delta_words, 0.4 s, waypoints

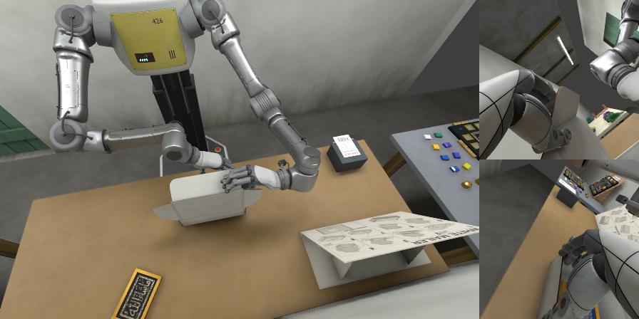R -92 798 468, 7 100 0, 100 -7 5, 95, tips 10 -3 133, 25 112 133, 6 103 135, -11 104 131. L -26 646 324, -84 48 -23, 50 87 -2, 34, tips 15 -30 133, 24 -82 136, 7 -77 136, -12 -78 131. Base. Camera 877, 0 83 55, 100 0 0

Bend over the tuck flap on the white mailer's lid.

R left 6 down 15 near 2 tipleft 4 close 11t500502501i500487503m500499500r500500500 L down 30 tipnear 10 tipright 2 open 5t498512501i502514498m500500500r500500500 B500500500
